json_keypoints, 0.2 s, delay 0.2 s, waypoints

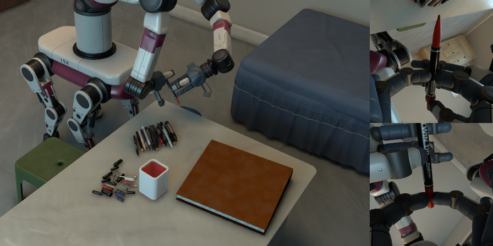R 503 -112 197, -13 93 -36, -68 -35 -65, 2, tips 0 -12 129, 23 77 145, 0 7 131, -23 77 145. L 540 -123 161, -59 -62 -52, 34 -77 54, 2, tips 0 13 129, 23 -89 140, 0 -7 131, -23 -80 144. Camera 1419 -1468 1240, -41 68 -61, 83 55 6
{"right": {"points": [518.5, -223.1, 239.4, 510.1, -108.3, 203.9, 495.2, -115.9, 189.6], "thumb": [0.0, -12.2, 128.6], "index": [23.0, 77.5, 145.2], "middle": [0.0, 7.5, 131.0], "ring": [-23.0, 77.1, 145.4]}, "left": {"points": [611.1, -48.7, 222.5, 543.5, -131.3, 166.5, 536.1, -114.1, 154.6], "thumb": [0.0, 12.5, 128.5], "index": [23.0, -88.9, 140.2], "middle": [0.0, -7.4, 130.8], "ring": [-23.0, -80.2, 144.3]}}

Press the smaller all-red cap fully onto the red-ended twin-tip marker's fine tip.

{"right": {"points": [515.7, -222.7, 241.4, 506.6, -108.3, 205.2, 493.0, -115.2, 192.3], "thumb": [0.0, -7.2, 125.6], "index": [23.0, 76.1, 145.6], "middle": [0.0, -1.5, 126.0], "ring": [-23.0, 76.2, 146.1]}, "left": {"points": [609.9, -48.6, 223.7, 542.0, -130.3, 167.2, 535.3, -114.9, 156.4], "thumb": [0.0, -4.0, 116.2], "index": [23.0, -89.8, 139.2], "middle": [0.0, 17.7, 111.5], "ring": [-23.0, -80.5, 144.2]}}
